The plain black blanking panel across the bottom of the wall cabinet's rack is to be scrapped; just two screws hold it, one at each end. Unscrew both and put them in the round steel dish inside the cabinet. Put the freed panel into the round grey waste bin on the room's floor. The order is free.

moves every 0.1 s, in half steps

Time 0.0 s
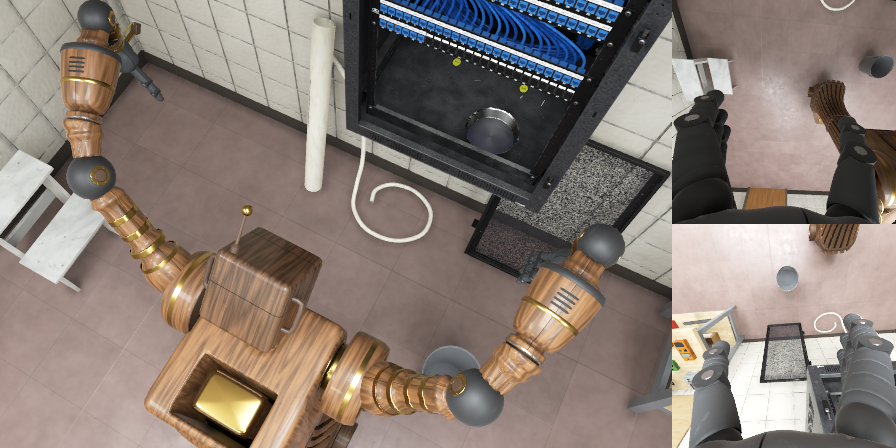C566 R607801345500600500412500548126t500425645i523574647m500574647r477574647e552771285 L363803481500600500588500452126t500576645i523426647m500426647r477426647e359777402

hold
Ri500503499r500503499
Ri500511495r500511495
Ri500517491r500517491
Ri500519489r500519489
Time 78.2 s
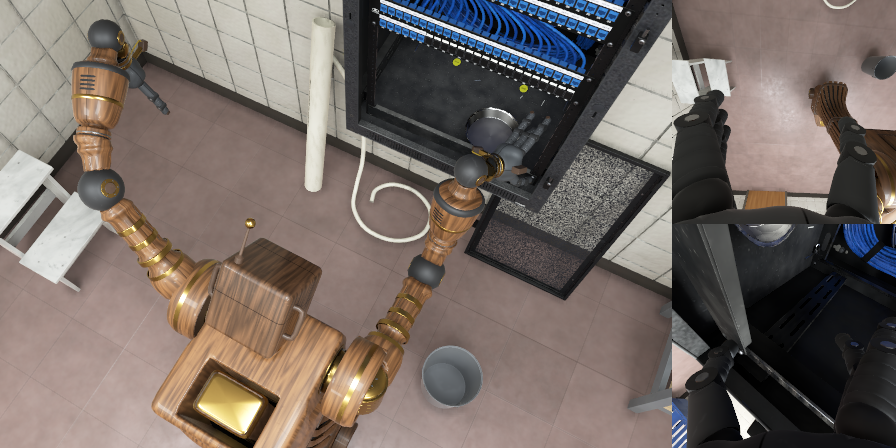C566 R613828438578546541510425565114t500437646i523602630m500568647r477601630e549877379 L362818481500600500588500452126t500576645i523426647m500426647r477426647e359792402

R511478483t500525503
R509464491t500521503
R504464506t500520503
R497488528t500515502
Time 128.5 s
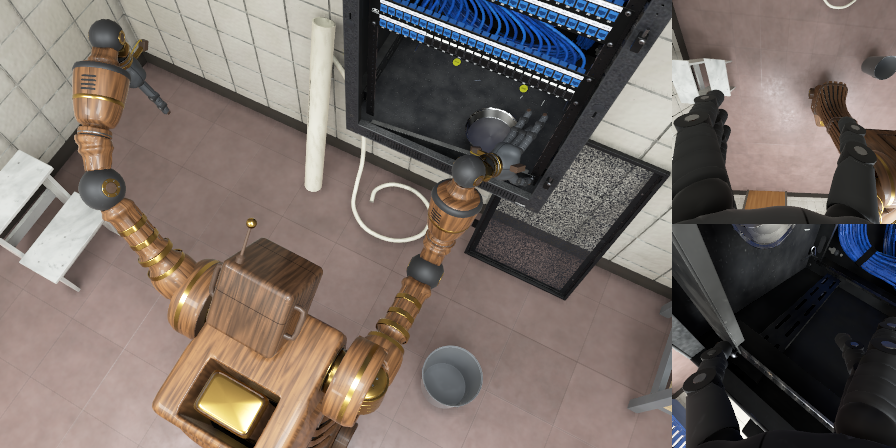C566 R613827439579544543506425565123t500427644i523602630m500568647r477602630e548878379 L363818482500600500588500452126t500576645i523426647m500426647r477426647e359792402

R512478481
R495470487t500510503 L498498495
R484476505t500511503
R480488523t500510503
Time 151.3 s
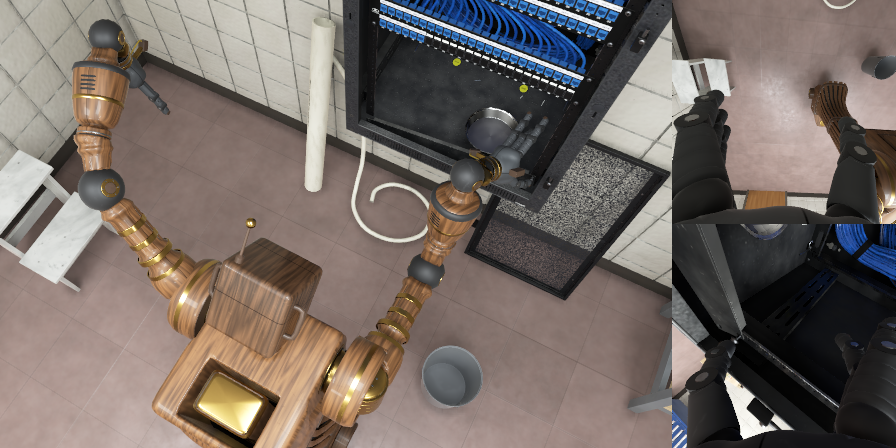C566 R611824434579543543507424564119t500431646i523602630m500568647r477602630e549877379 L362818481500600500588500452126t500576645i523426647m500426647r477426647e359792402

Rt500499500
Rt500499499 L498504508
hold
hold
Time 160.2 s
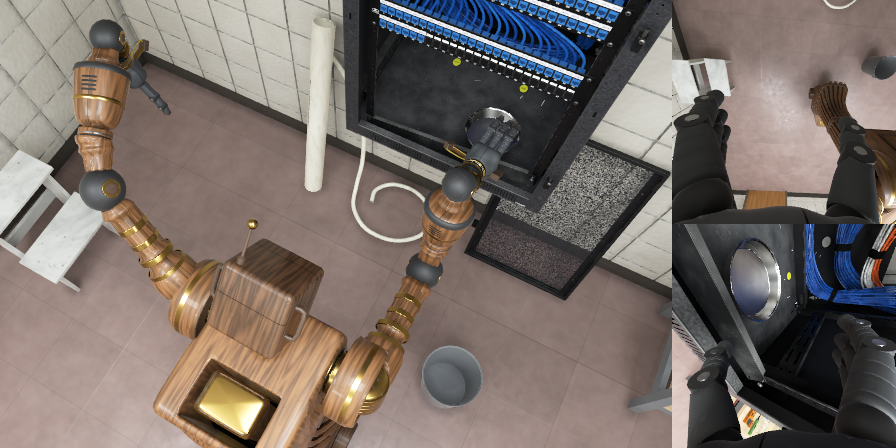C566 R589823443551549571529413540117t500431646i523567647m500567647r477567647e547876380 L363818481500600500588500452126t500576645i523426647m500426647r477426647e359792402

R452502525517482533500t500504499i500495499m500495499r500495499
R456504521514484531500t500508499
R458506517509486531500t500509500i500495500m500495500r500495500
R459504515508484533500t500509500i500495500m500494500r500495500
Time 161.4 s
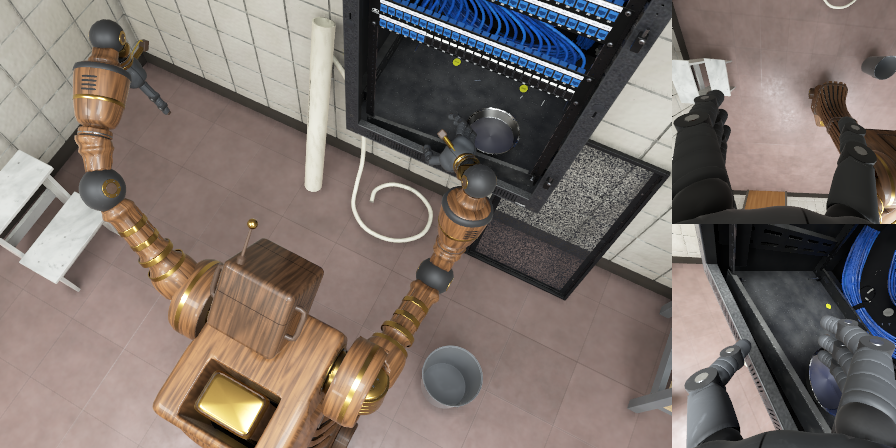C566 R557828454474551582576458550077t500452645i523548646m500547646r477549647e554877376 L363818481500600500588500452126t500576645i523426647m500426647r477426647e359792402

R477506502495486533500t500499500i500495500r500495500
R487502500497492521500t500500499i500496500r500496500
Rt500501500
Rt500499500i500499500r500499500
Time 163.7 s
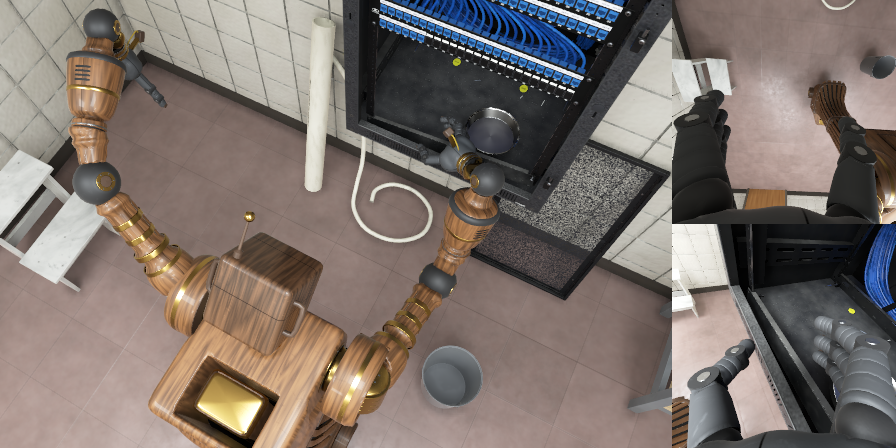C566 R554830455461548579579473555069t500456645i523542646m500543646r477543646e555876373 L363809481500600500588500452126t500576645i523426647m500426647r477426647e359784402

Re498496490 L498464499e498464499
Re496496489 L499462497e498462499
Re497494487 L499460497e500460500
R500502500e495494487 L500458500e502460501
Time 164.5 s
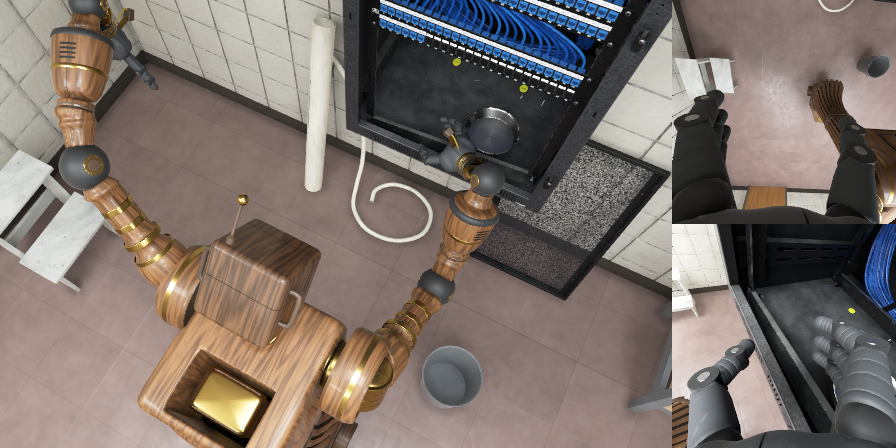C566 R554830455461548579579473556069t500456645i523542646m500543646r477543646e553873368 L363790481500600500588500452126t500576645i523426647m500426647r477426647e360767402

Re494490486 L498456499e504460502
Re494488486 L498456499e504460502
Re495488484 L500458500e500460500
Re495488484 L501460498e498458499
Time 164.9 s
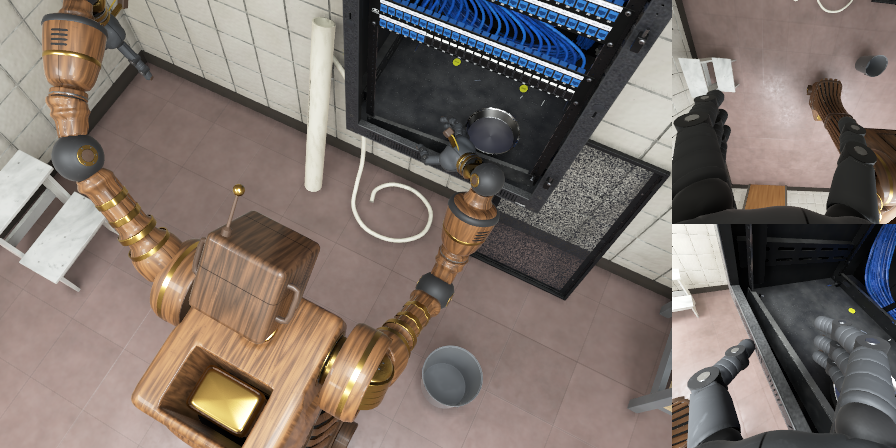C566 R554830455461548579579473556069t500456645i523542646m500543646r477543646e552871364 L363781481500600500588500452126t500576645i523426647m500426647r477426647e361758402

R499498497e495486484 L501462498e498460499
Re494486486 L498462499e498462499
R500498500e492486485 L498464499e496462498
Re492484485 L500468500e493462496
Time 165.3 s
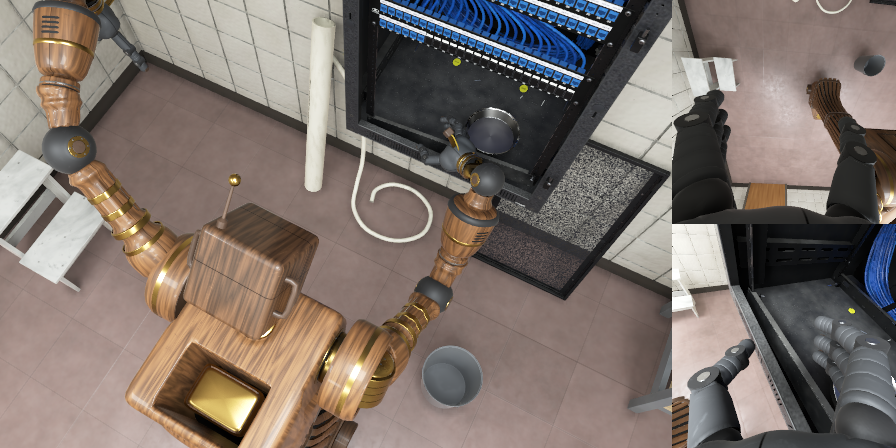C566 R554830455461548579579473556069t500456645i523542646m500543646r477543646e550868361 L363773481500600500588500452126t500576645i523426647m500426647r477426647e360749402

Re494486486 L500472500e495466497
Re495490488 L500476500e496474498
Re495492491 L501478498e500480500
Re496492494 L501480498e500482500
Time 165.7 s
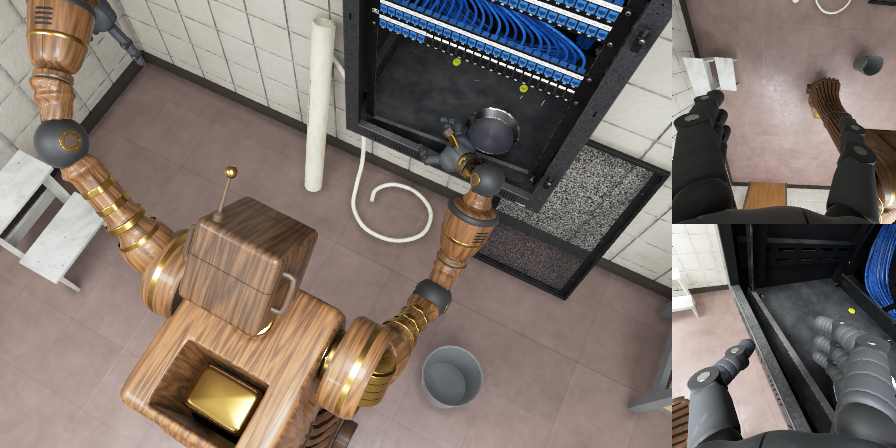C566 R554830454461548579579473556069t500456645i523542646m500543646r477543646e549865358 L363768481500600500588500452126t500576645i523426647m500426647r477426647e359743402

R500498500 L498484499e500486500
L498490499e500490500
L500494500
hold
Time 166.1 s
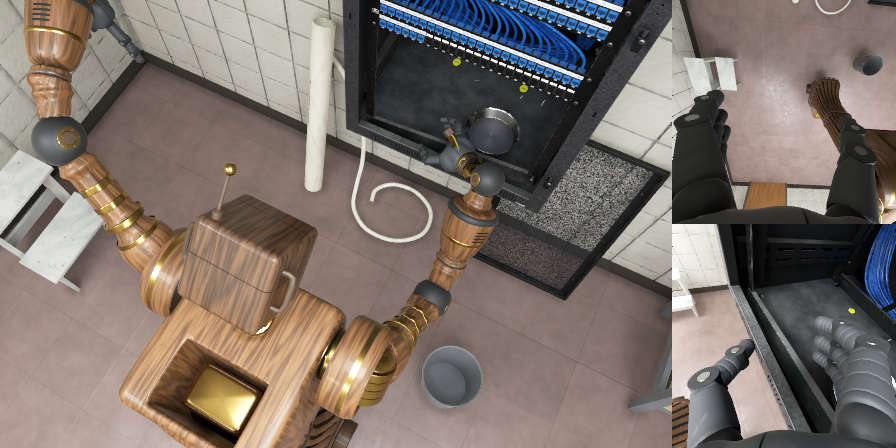C566 R554830455461548579579473556069t500456645i523542646m500543646r477543646e549864357 L363766481500600500588500452126t500576645i523426647m500426647r477426647e359740402

hold
R513486515500496500500t500501500m500499500
R525478530502492501500t500503500i500496500m500496500r500496500
R525480539500488500500t500508499
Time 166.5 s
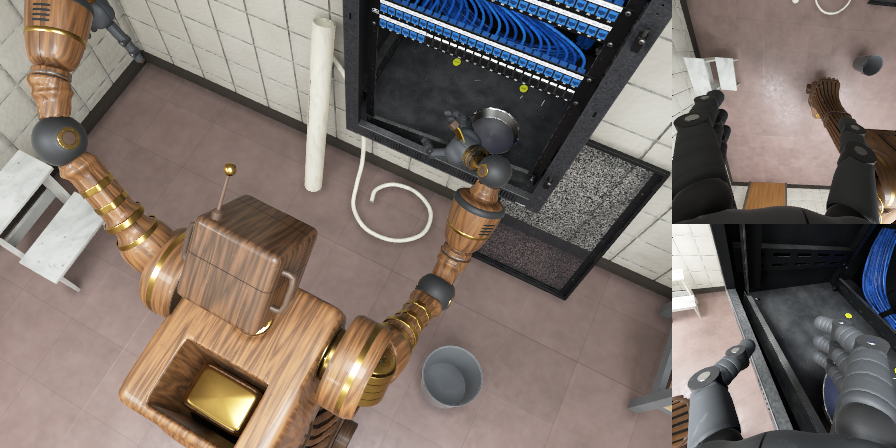C566 R557827459457548577576473559066t500457645i523541646m500541646r477541646e551860360 L363766481500600500588500452126t500576645i523426647m500426647r477426647e359740402

R519490543497484501500t500503500i500497500r500497500
R511498537496482504500t500501500m500499500
R505506527492480507500t500508499i500494500m500494500r500494500
R501510516491480509500t500503500i500497500m500497500r500497500
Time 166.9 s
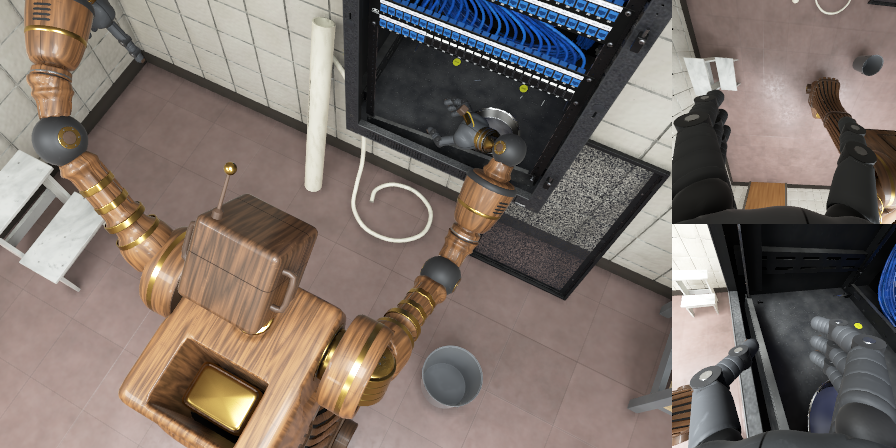C566 R559828466444549567567479571057t500463645i523537647m500538646r477537647e553848367 L363766481500600500588500452126t500576645i523426647m500426647r477426647e359740402

R496514507489478513500t500505500i500495500m500495500r500495500 L499498497
R491522496488474516500t500504500i500495500m500495500r500495500
R487528487487472518500t500504500
R487526485487476518500t500504500i500495500m500495500r500495500
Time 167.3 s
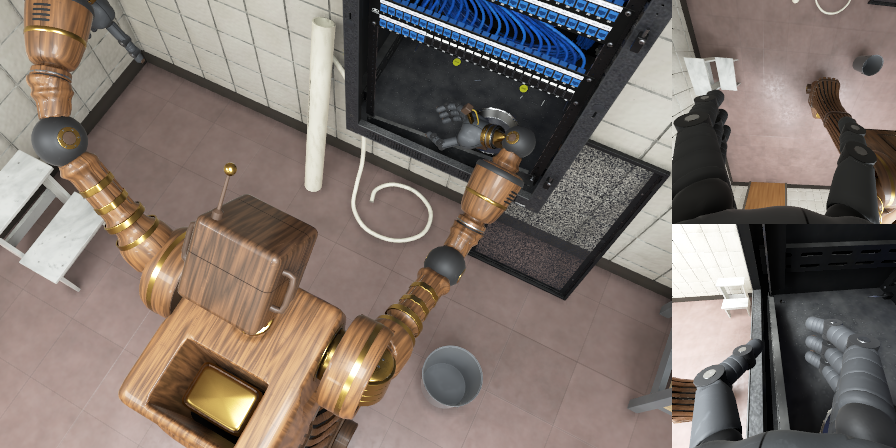C566 R556833465427546550554495584048t500467645i523532647m500533646r477533647e555840370 L363766481500600500588500452126t500576645i523426647m500426647r477426647e359740402

R489518486490482515500i500498500m500499500r500498500
R494508490496490507500t500511498i500494499m500494499r500494499
R498502495499496502500t500501500i500498500m500498500r500498500
Rt500507499i500496500m500496500r500496500
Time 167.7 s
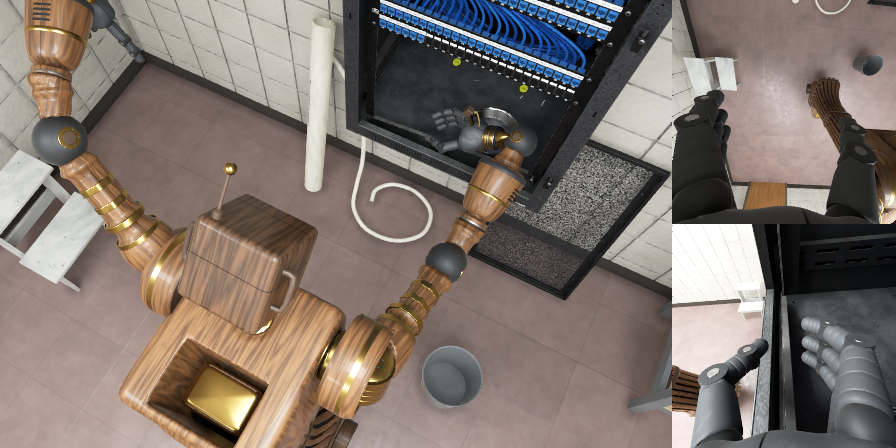C566 R555835463421544543548500588039t500472644i523528646m500529646r477529646e555837371 L363766481500600500588500452126t500576645i523426647m500426647r477426647e359740402

Rt500497501i500501501m500500501r500500501
R500502500t500500501i500498500m500497500r500498500
R498520499t500503500i500498500m500498500r500498500
R499538497t500500501
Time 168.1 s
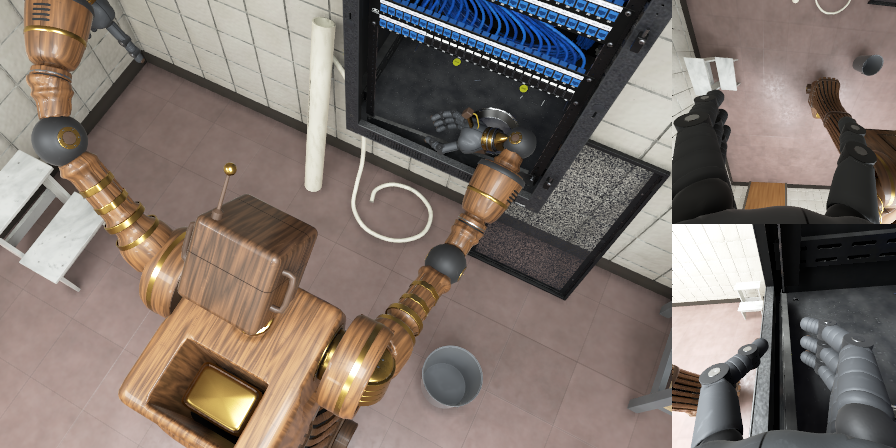C566 R555838463421544543548500588036t500473645i523527647m500527646r477527647e555838371 L363766481500600500588500452126t500576645i523426647m500426647r477426647e359740402

R499540497t500505499i500497499m500498499r500497499
R501534498t500502500i500496500m500496500r500496500
R501526498t500503499i500498500m500499500r500498500
R498520499t500510497i500495499m500495499r500495499
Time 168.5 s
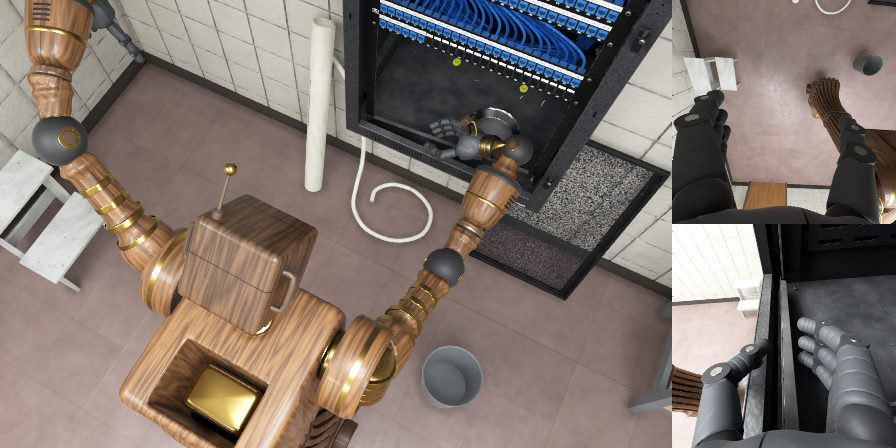C566 R555845463421544543548500588031t500476644i523524646m500524646r477524646e554842369 L363766481500600500588500452126t500576645i523426647m500426647r477426647e359740402

R498510499t500501500i500499500m500500501r500499500
Rt500508498i500495499m500496499r500495499
R500504500t500496502i500501501m500500501r500501501
Rt500499502i500498501m500497501r500498501
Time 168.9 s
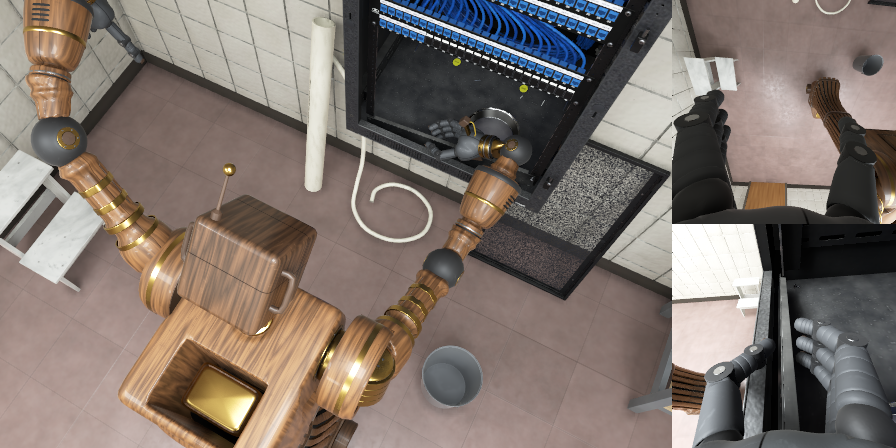C566 R555846463422545543548500588025t500480644i523521646m500522646r477521646e554842370 L363766481500600500588500452126t500576645i523426647m500426647r477426647e359740402

Rt500501500i500499500m500499500r500499500
Rt500499501i500498500m500498500r500498500
Ri500499500r500499500
Rt500503500i500496500m500496500r500496500
Rt500504500i500496500m500496500r500495500
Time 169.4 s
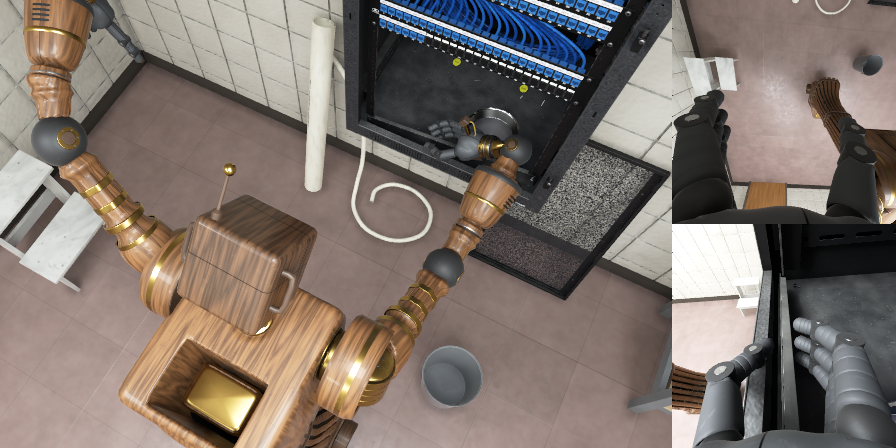C566 R555846463422545543548500588022t500480645i523519646m500519646r477519646e554842370 L363766481500600500588500452126t500576645i523426647m500426647r477426647e359740402

Rt500505500i500495500m500495500
Rt500504500i500495500m500496500r500495500
Rt500504500i500495500m500496500r500495500
Rt500504500i500495500m500495500r500495500
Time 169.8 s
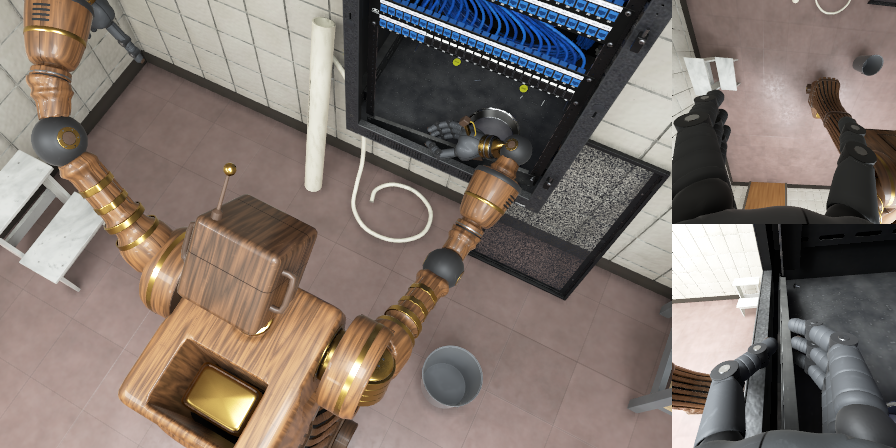C566 R555846463422545543548500588013t500484645i523513646m500515647r477513647e554842370 L363766481500600500588500452126t500576645i523426647m500426647r477426647e359740402

Rt500504500i500495500m500501500r500495500
Rt500504500i500495500m500501500r500495500
Rt500504500i500495500r500495500
Rt500499500i500495500r500495500
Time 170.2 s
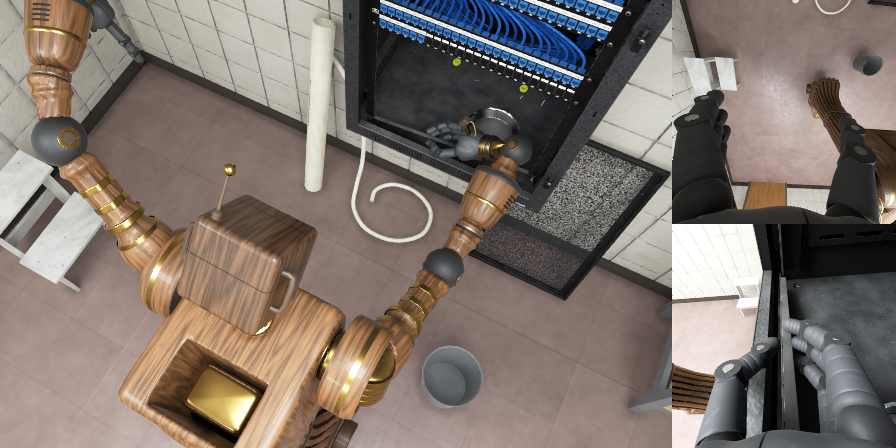C566 R555846463422545543548500588011t500487645i523508647m500516647r477507647e554842370 L363766481500600500588500452126t500576645i523426647m500426647r477426647e359740402

Rt500505498i500498499m500496499r500498499
Rt500516492i500493496m500490496r500493496
Rt500526486i500489494m500484494r500489494
Rt500527484i500488494m500483493r500488494
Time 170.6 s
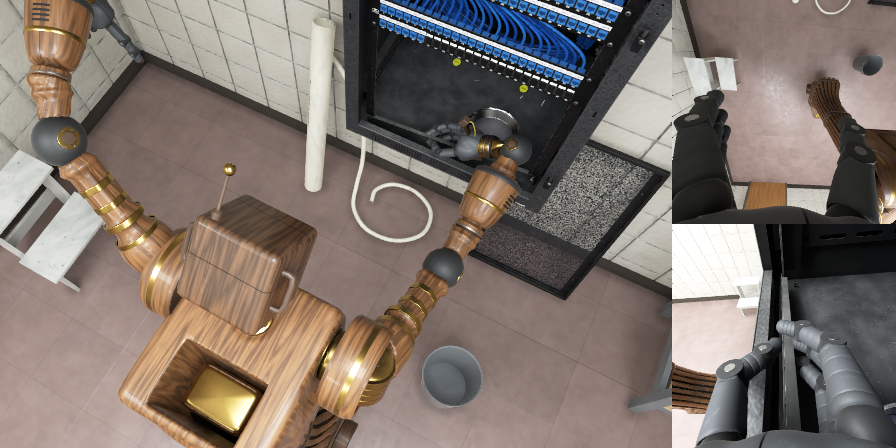C566 R555846462422545542547500588007t500491643i523499643m500516647r477502644e554842370 L363766481500600500588500452126t500576645i523426647m500426647r477426647e359740402

Rm500481492
Rt500524485i500495498m500478491r500490495
R501504498504500502500
R497506492513496495500t500523486
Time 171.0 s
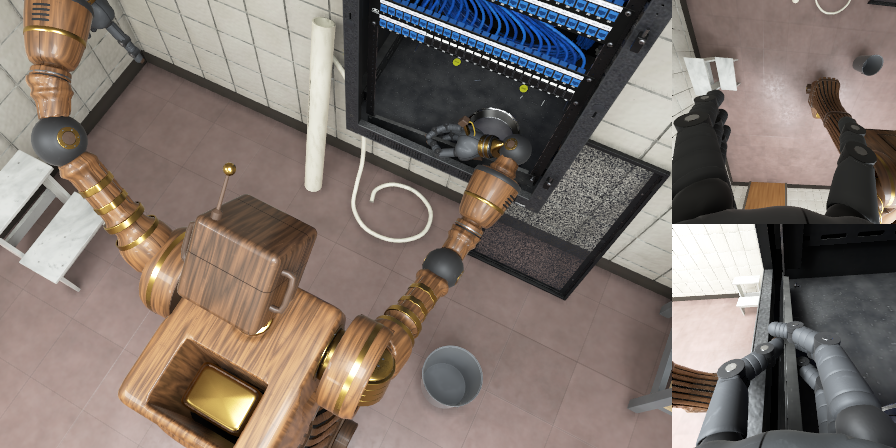C566 R555846462422546542546497589007t500493643i523493640m500517647r477502644e554842370 L363766481500600500588500452126t500576645i523426647m500426647r477426647e359740402

R493508483523490489500
R493508479519490494500
R492508480506492501500
Rt500521487m500476490r500487494
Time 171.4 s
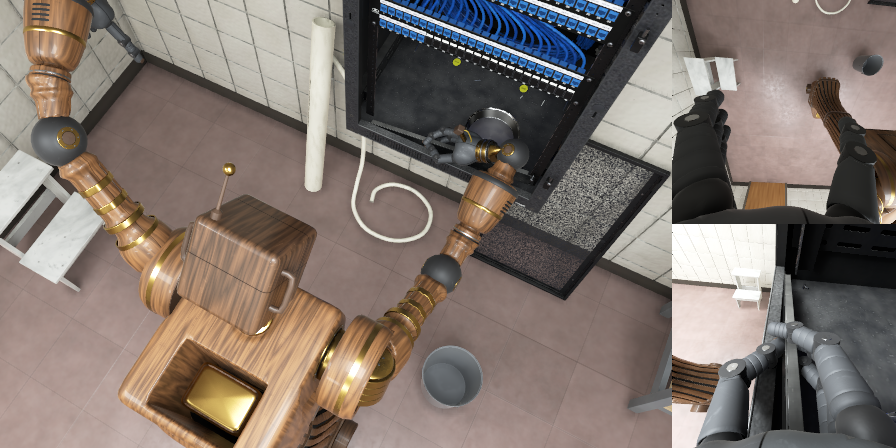C566 R553846459422547542540486591005t500495642i523493640m500517647r477505645e553847367 L363766481500600500588500452126t500576645i523426647m500426647r477426647e359740402

Rr500485493
R500506496t500520488r500483492
hold
R501504498502500505500
R503494504505504509500
R505484509506508514500
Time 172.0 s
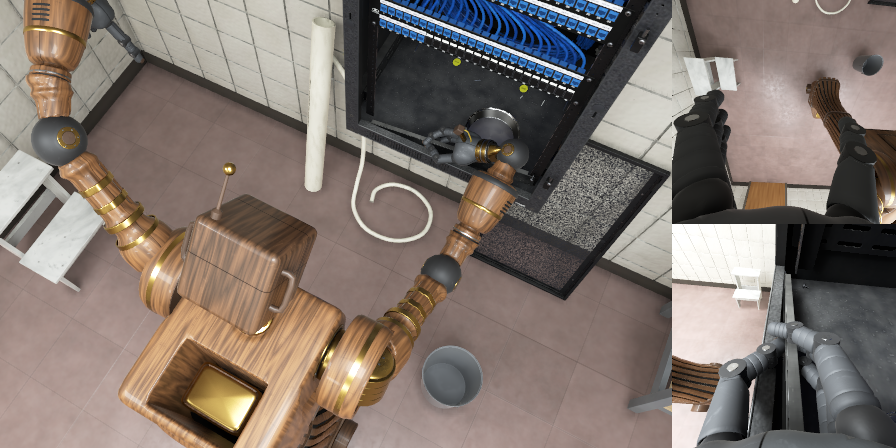C566 R553846459422546543541486590003t500495642i523493640m500516647r477505645e553847367 L363766481500600500588500452126t500576645i523426647m500426647r477426647e359740402

R505476509508506515500
R502476505508502515500
R502476501507500517500t500520488r500482491
R501474498507500517500
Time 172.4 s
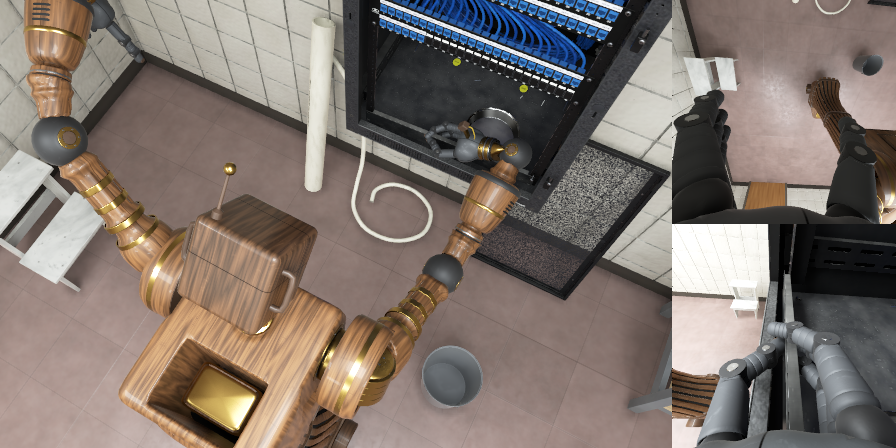C566 R553841461420539546544486589003t500495643i523493640m500516647r477505645e554846367 L363766481500600500588500452126t500576645i523426647m500426647r477426647e359740402

R499476497508500515500
R497480492509498513500
R494488486505494512500t500517490m500479490r500483491
R490496479505490509500t500513494i500503502m500482492r500485493
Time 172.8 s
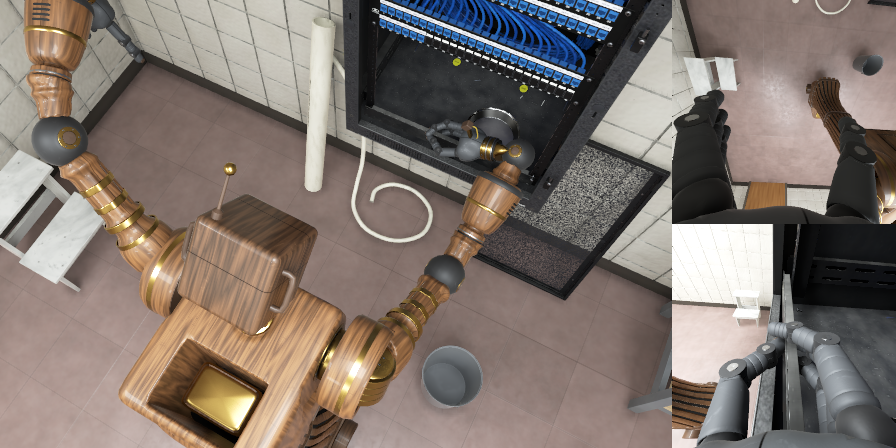C566 R553836459417534545543486589003t500494643i523493640m500515647r477505645e555846367 L363766481500600500588500452126t500576645i523426647m500426647r477426647e359740402

R491500478504490506500t500515492i500502501m500480491r500484492
R491504478502490505500t500513494i500503502m500482492r500485493
R494506486503494504500r500486493
R498508495503498504500t500512494m500483493
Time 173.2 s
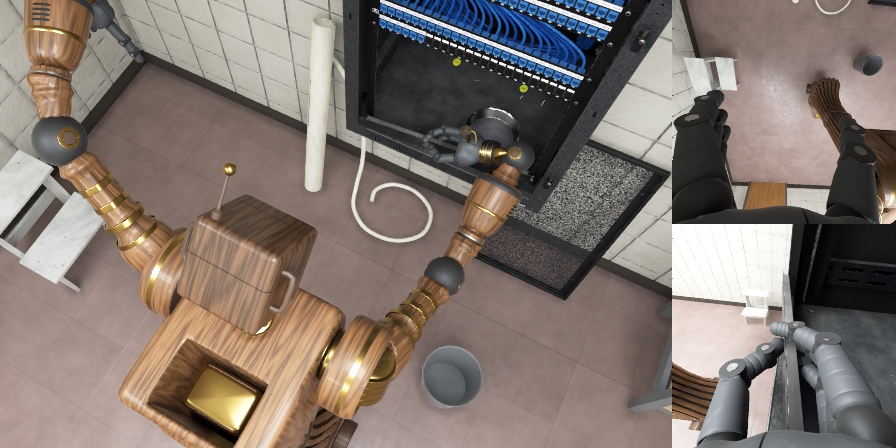C566 R551837455415534540537486592004t500493643i523495641m500515647r477504645e555848366 L363766481500600500588500452126t500576645i523426647m500426647r477426647e359740402

R499504497502498505500t500514493m500482492r500485492
Rt500517491i500498499m500481491r500484491
R500500500t500516491i500499499
Rt500512494i500501500m500483492r500486493
hold
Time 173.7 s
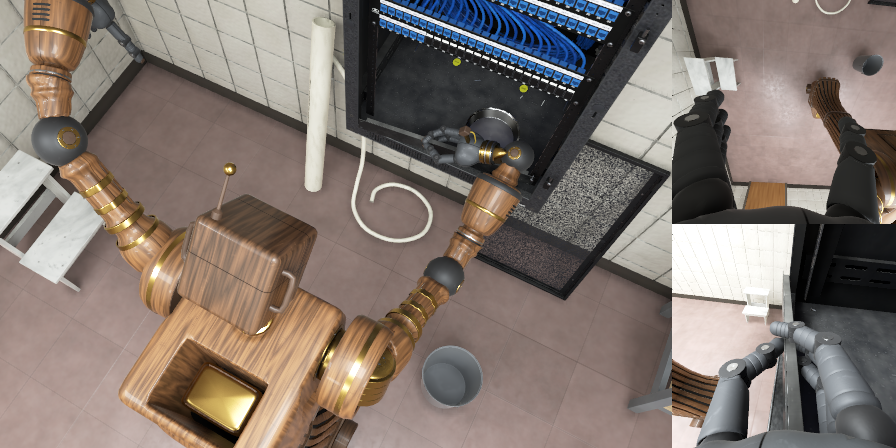C566 R551837455415535539536486592004t500493643i523495641m500515647r477504645e555847366 L363766481500600500588500452126t500576645i523426647m500426647r477426647e359740402

R500506500503500504500
R501512503501500503500
R501512503501498503500
R500510500501498503500t500509496m500487495r500489495
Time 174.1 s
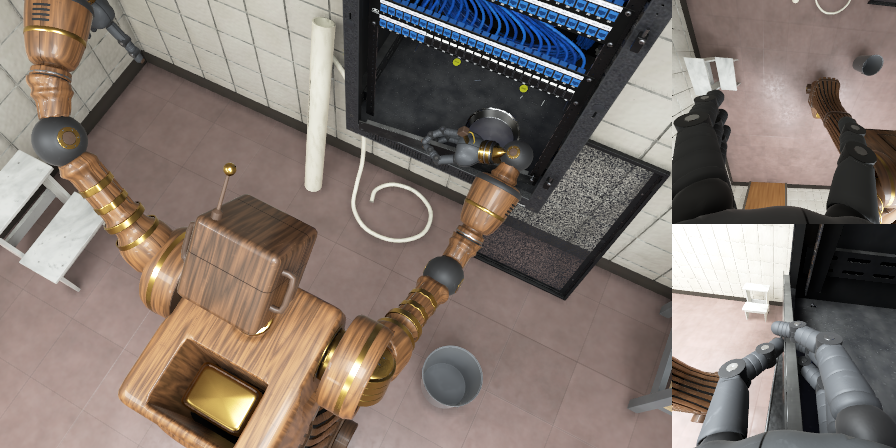C566 R551839455416538538536486592004t500493643i523496642m500515647r477504645e555847366 L363766481500600500588500452126t500576645i523426647m500426647r477426647e359740402

Rt500503499m500496499r500496499
R500506500502500505500t500499500i500501500m500501500r500501500
Rt500498500i500502500m500502500r500502500
Rt500497499i500504500m500503499r500503499
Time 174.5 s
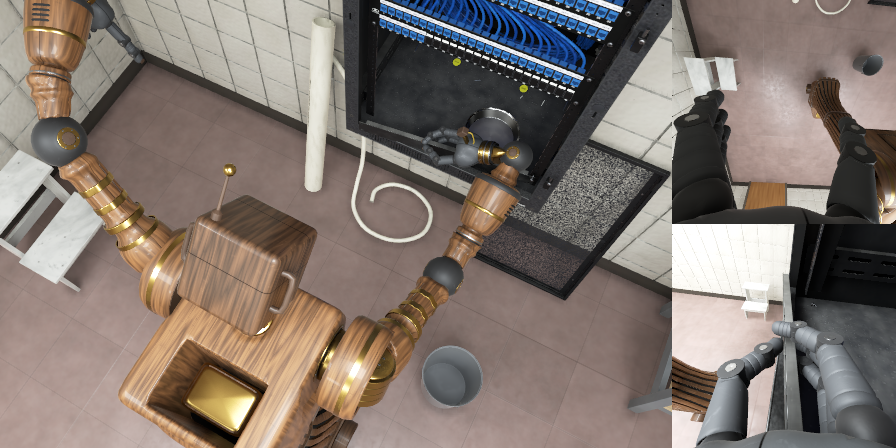C566 R551840455416538539536486592008t500491644i523497641m500517648r477507646e554847366 L363766481500600500588500452126t500576645i523426647m500426647r477426647e359740402

Rt500496500i500505501m500504500r500504500
Rt500489500i500516503m500508499r500512500
Rt500490501i500517504r500511501
Rt500492501i500515503m500503499r500508501
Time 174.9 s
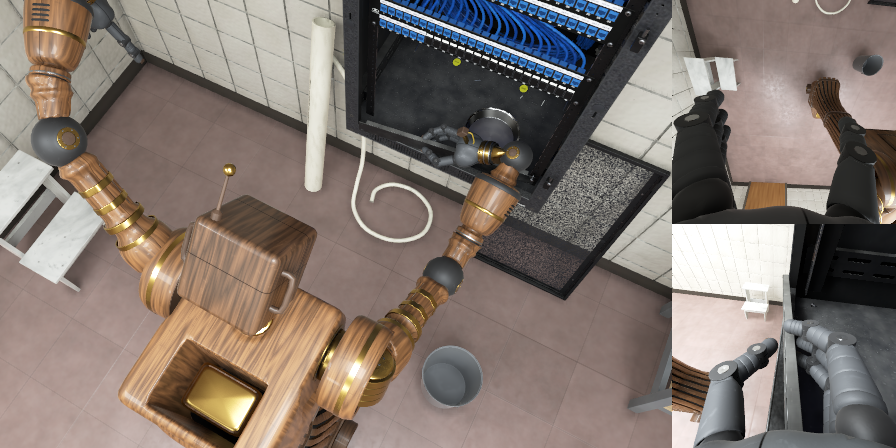C566 R551839455416538539536486592023t500482644i523511645m500523647r477517646e554848366 L363766481500600500588500452126t500576645i523426647m500426647r477426647e359740402

Ri500509502m500497500
Rt500494501i500509502m500499500r500505501
Rt500492500i500510501m500503500r500508500
Rt500493500
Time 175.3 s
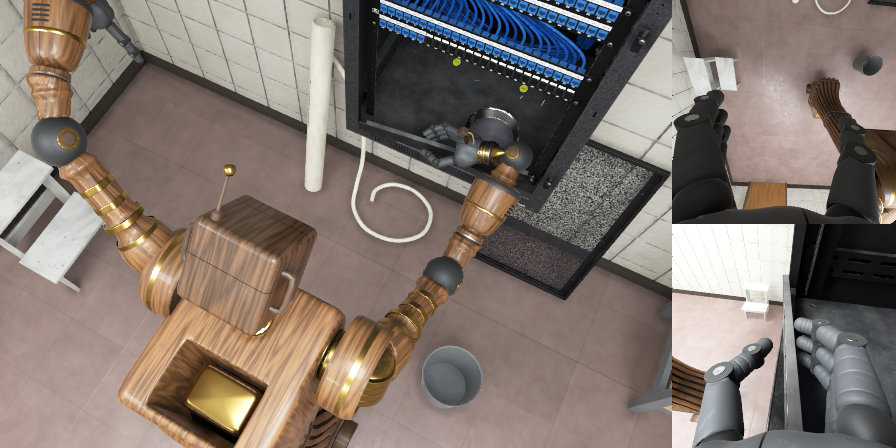C566 R551839455416538539536486592027t500477645i523521646m500522647r477521647e554848366 L363766481500600500588500452126t500576645i523426647m500426647r477426647e359740402

Rt500495500r500505500
hold
hold
R501504503t500496500i500504500m500503500r500503500
R502498501
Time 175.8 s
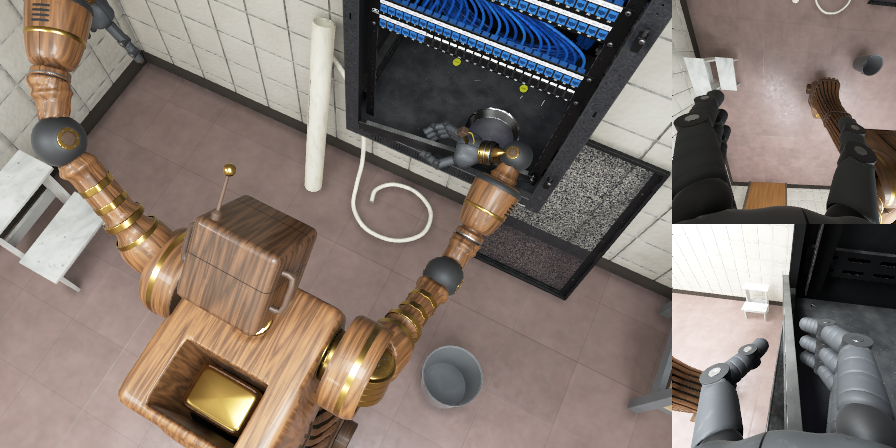C566 R551839455416538539536486592037t500472645i523527646m500527647r477527647e554847366 L363766481500600500588500452126t500576645i523426647m500426647r477426647e359740402

R502488501t500496500i500504500m500504500r500504500
R502474501t500495500i500504500m500505500r500505500
R500462500i500504500
R499454497t500494500i500505500m500505500r500505500
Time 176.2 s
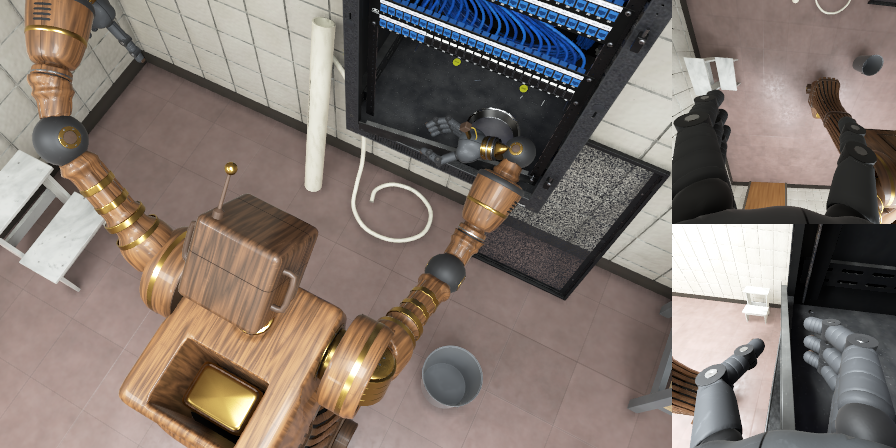C566 R551833455415536539536486592047t500467645i523532646m500532647r477532647e555845367 L363766481500600500588500452126t500576645i523426647m500426647r477426647e359740402

R499450497r500504500
R498468499
R500490500
Rm500501500
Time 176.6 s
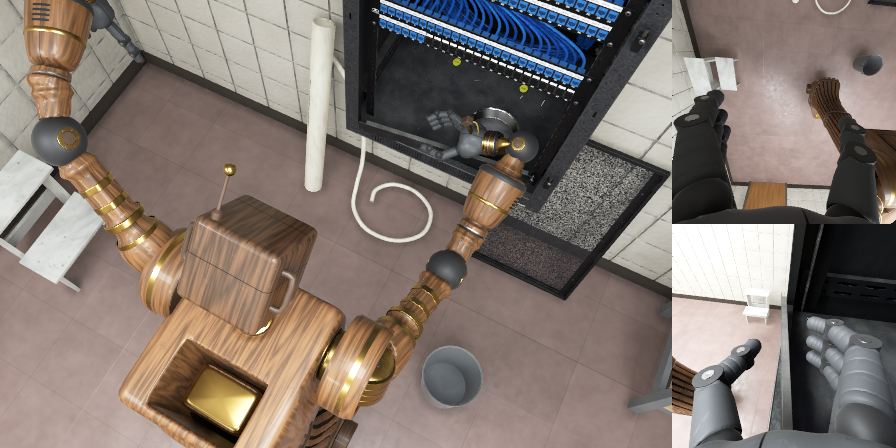C566 R551828455415536539536486592053t500464645i523534646m500534647r477535647e556842368 L363766481500600500588500452126t500576645i523426647m500426647r477426647e359740402

hold
Ri500501500r500501500
Rt500494502i500511502m500506501r500509501
Rt500482504i500529502m500519503r500529501
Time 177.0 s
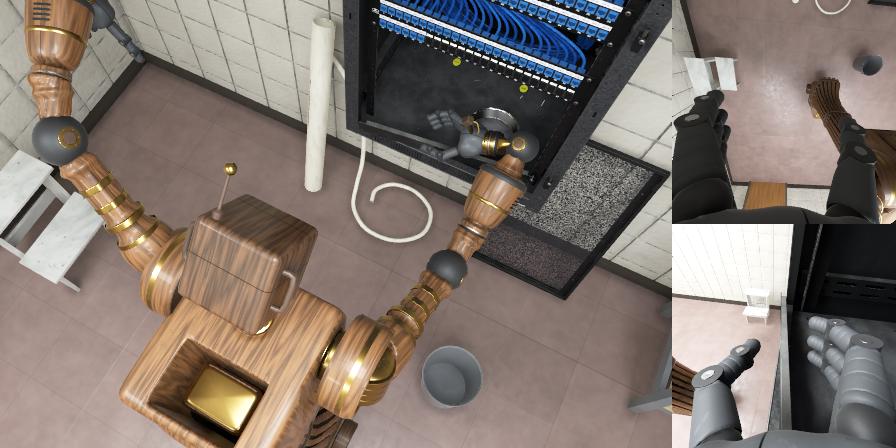C566 R551828455415536539536486592058t500461646i523540648m500537647r477539647e556842368 L363766481500600500588500452126t500576645i523426647m500426647r477426647e359740402

Rt500472503i500548494m500531502r500552493
Rt500469500i500549487m500533499r500555484
Rt500477498i500541482m500523497r500540482
Rt500487497i500522487r500519489
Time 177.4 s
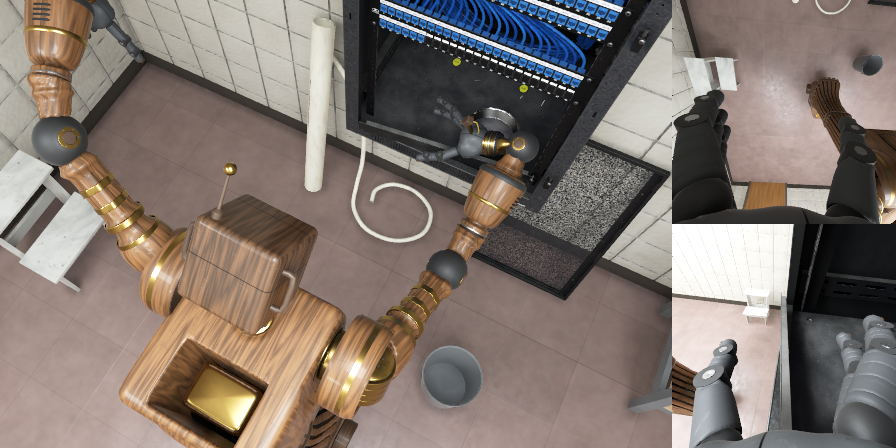C566 R551828455415536539536486592123t500431647i523595636m500572648r477596634e556842368 L363766481500600500588500452126t500576645i523426647m500426647r477426647e359740402

Rt500492497i500513491r500509493
R498498499r500505496
R499498497501500498500t500497499m500499500
R502500496508500493500t500499499
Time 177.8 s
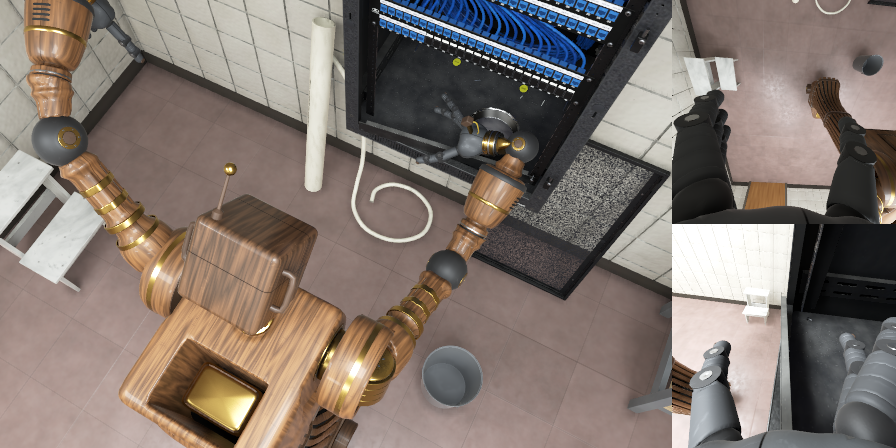C566 R551828455415537539536485592126t500426645i523603629m500573647r477603629e556842368 L363766481500600500588500452126t500576645i523426647m500426647r477426647e359740402

R506504492517500484500t500503500m500496500
R509506487525502472500t500508503i500498501m500489504r500498502
R513506482531502464500t500503500i500500499m500498500r500499500
R519506476536500458500t500503499i500501499m500498499
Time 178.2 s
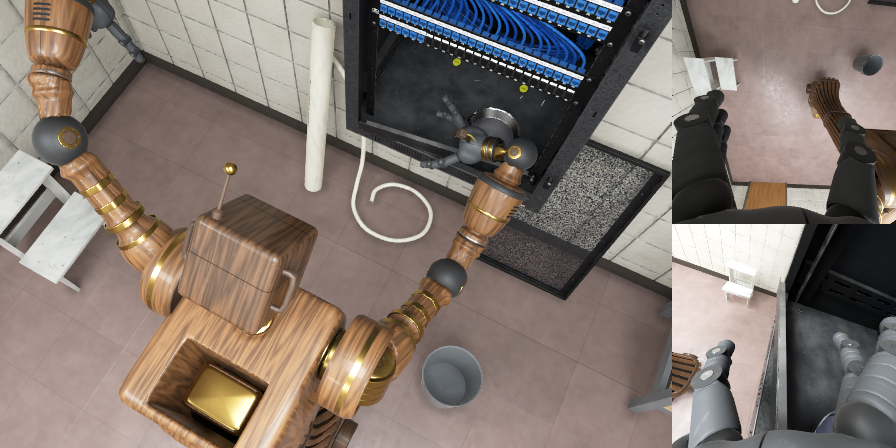C566 R554829452425546548530458586118t500431646i523601630m500567649r477601630e556847365 L363766481500600500588500452126t500576645i523426647m500426647r477426647e359740402

R520506472539500452500i500502499
R522506469538500450500t500502499m500499498
R526506466536498449500t500503499m500497499
R527504464535496448500t500504500m500496500
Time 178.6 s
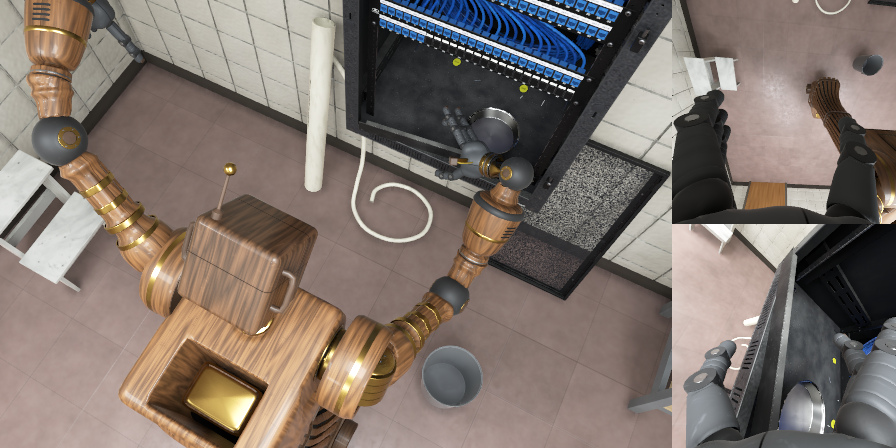C566 R560831446445555563506428569114t500433645i523603629m500565647r477598633e558856356 L363766481500600500588500452126t500576645i523426647m500426647r477426647e359740402

R529504463533496447500t500508500m500495500
R532506462529496445500t500503500m500495500
R533506460527494444500t500506500m500495500
R536506460524492443500t500507500m500495500
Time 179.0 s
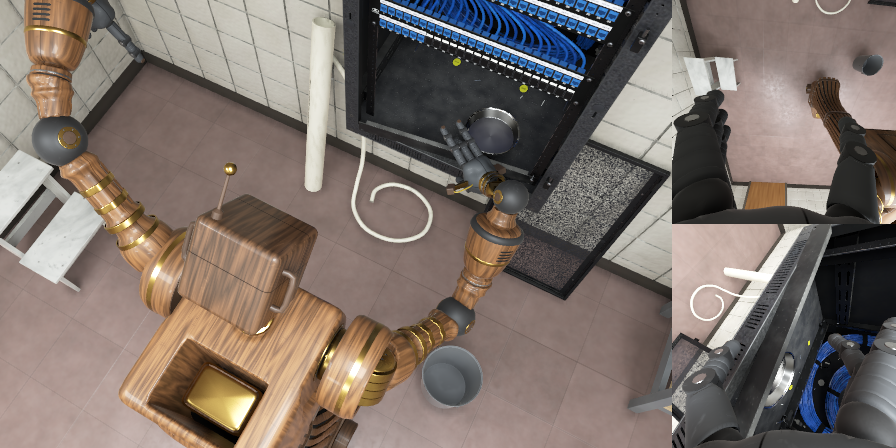C566 R567832437467558574470419550102t500439645i523603629m500559647r477598633e562863345 L363766481500600500588500452126t500576645i523426647m500426647r477426647e359740402

R538506459519492443500t500509500m500495500
R540508460518492442500t500508500m500495500
R542508460514490440500t500507500m500492500
R544508461510488438500t500506500m500495500
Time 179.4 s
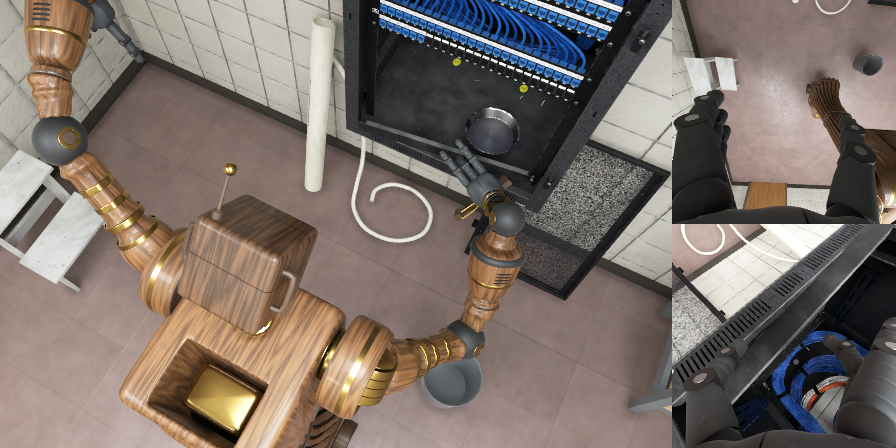C566 R577834429488559580432436537087t500447645i523603629m500552647r477598633e567866331 L363766481500600500588500452126t500576645i523426647m500426647r477426647e359740402

R543508463509488437500t500506500m500495500
R537508465508486439500t500506500m500495500
R534506468505484440500t500507500m500491500
R530506470501484438500t500507500m500495500
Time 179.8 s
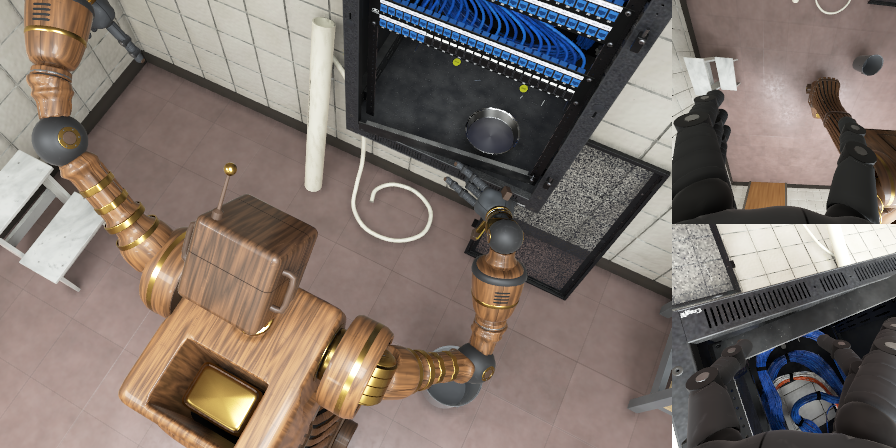C566 R586835421506556583407474525074t500454645i523603629m500545647r477598633e572866317 L363766481500600500588500452126t500576645i523426647m500426647r477426647e359740402

R526506475500484437500t500507500m500495500
R523506480499484439500t500506500m500495500
R523504485499484439500t500506500m500491500
R523504489499484439500t500504500m500495500
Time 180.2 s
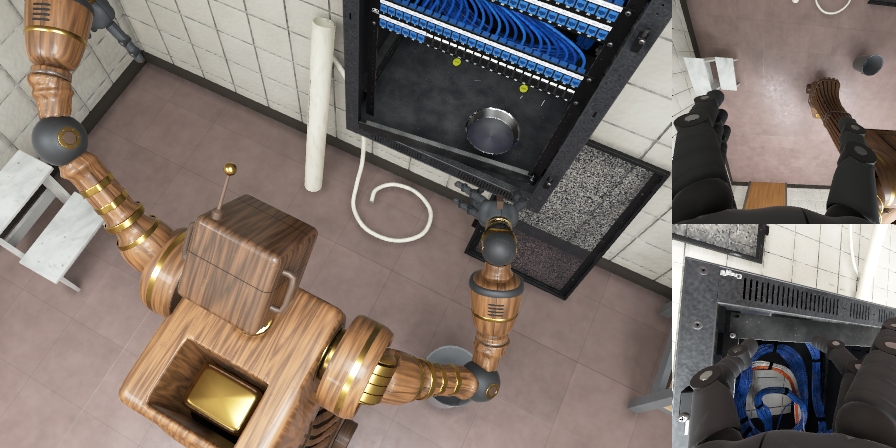C566 R591836417519551584402514514063t500459645i523603629m500540647r477598633e574865306 L363766481500600500588500452126t500576645i523426647m500426647r477426647e359740402

R522502491496484440500t500505500m500495500
R523502494494484439500t500505500m500495500
R524502496493486438500t500505500m500491500
R525502499492486440500t500505500m500495500
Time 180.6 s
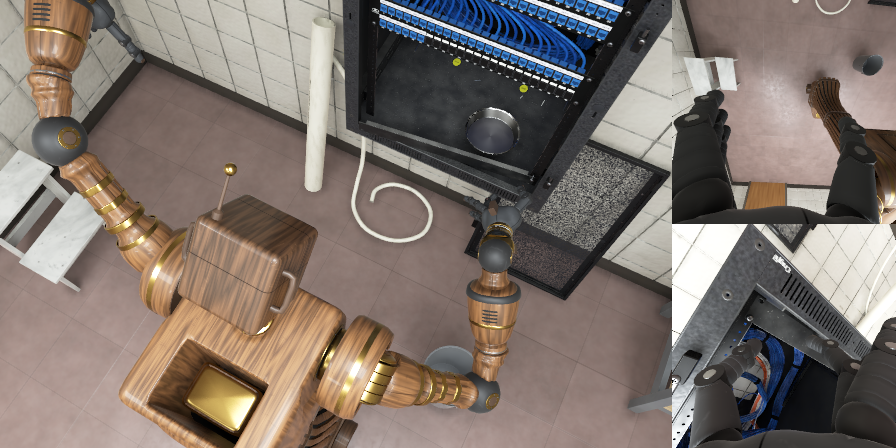C566 R597837416532541585422563499049t500465645i523603629m500532647r477598633e573866300 L363766481500600500588500452126t500576645i523426647m500426647r477426647e359740402

R526502502492488440500t500506500m500495500
R528504503490490439500t500506500m500495500
R529504501487492440500t500506500m500495500
R529504501486492442500t500506500m500495500
